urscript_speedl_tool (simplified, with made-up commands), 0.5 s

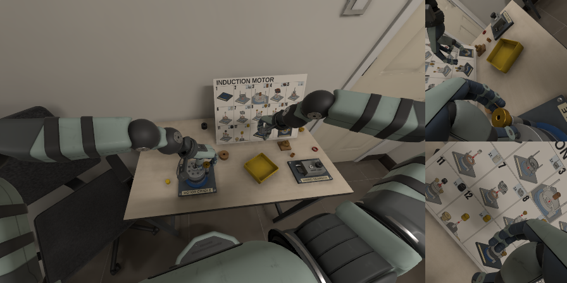R 215 449 412, 0 100 0, -14 0 99, 40, tips 13 13 105, 20 66 106, 6 66 105, -8 34 55. L -22 458 261, -2 100 -1, -90 -2 -44, 29, tips 14 -18 105, 20 -60 105, 5 -60 106, -8 -34 52. Base. Head -16 51. Camera 562, 0 78 63, 100 0 0

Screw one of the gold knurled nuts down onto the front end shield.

right: speedl(in_tool([-0.001, 0.000, 0.000, 0.00, 0.00, 0.00]), a=5)
right: rq_move(129)
right: set_thumb([0.000, 0.000, 0.000])
right: set_index([0.000, 0.000, 0.000])
right: set_middle([0.000, 0.000, 0.000])
right: set_ring([0.000, 0.000, 0.000])
left: speedl(in_tool([-0.001, 0.000, -0.003, -0.01, 0.00, -1.97]), a=5)
left: rq_move(166)
left: set_thumb([0.000, 0.000, 0.000])
left: set_index([0.000, 0.000, 0.000])
left: set_middle([0.000, 0.000, 0.000])
left: set_ring([0.000, 0.000, 0.003])
set_base([0.000, 0.000, 0.000])
set_head([0.00, 0.00])
